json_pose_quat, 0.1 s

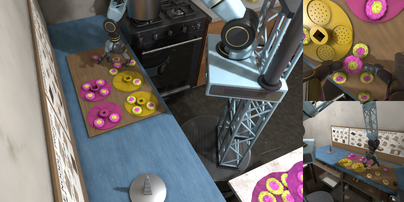R 667 -129 58, 2 -1 -100, 98 -19 3, 49, tips 0 -38 161, 30 114 166, 0 34 160, -30 113 166. Base. Camera 294 915 947, 11 -66 -75, -99 -15 -1
{"arm": {"position": [0.667, -0.129, 0.058], "rotation": [0.011, 0.773, 0.634, 0.006], "gripper": 0.049, "thumb": [0.000, -0.038, 0.161], "index": [0.030, 0.114, 0.166], "middle": [0.000, 0.034, 0.160], "ring": [-0.030, 0.113, 0.166]}, "base": [0.000, 0.000, 0.000]}

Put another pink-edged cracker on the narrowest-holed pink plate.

{"arm": {"position": [0.661, -0.073, 0.063], "rotation": [0.011, 0.742, 0.670, 0.007], "gripper": 0.045, "thumb": [0.000, -0.037, 0.160], "index": [0.030, 0.116, 0.164], "middle": [0.000, 0.032, 0.159]}}
